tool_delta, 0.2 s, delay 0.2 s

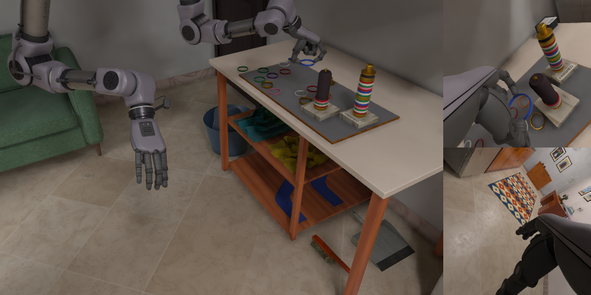R -202 598 713, -19 97 -15, 49 -3 -87, 96, tips 15 -12 123, 26 105 124, 5 106 125, -16 106 122, -40 102 103. L 275 518 1177, 0 100 0, -96 0 -27, 28, tips 15 -17 108, 23 -75 110, 5 -44 68, -12 -41 60, -27 -39 55. Base. Camera 1363, -2 59 80, 100 4 0

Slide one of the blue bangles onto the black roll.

R500500500t500500500i500500500m500500500r500500500l500500500 L551457500500500500485t500496499i500503499m500500500r500500500l500500500 B500500500
